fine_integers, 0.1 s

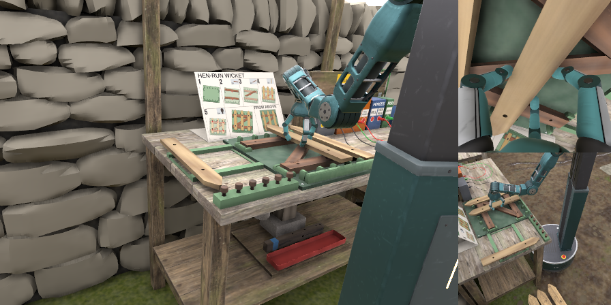R 527 23 52, 0 0 -100, -41 91 0, 71, tips 0 -49 153, 36 21 152, -36 21 152. Base. Camera -528 431 388, 93 -13 -35, -11 -99 6
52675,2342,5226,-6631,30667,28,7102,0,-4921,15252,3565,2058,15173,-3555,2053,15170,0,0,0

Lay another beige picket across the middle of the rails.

52544,2487,5013,-6774,30671,-159,5612,0,-3646,15123,3238,1243,15029,-3354,1302,15070,4,0,3
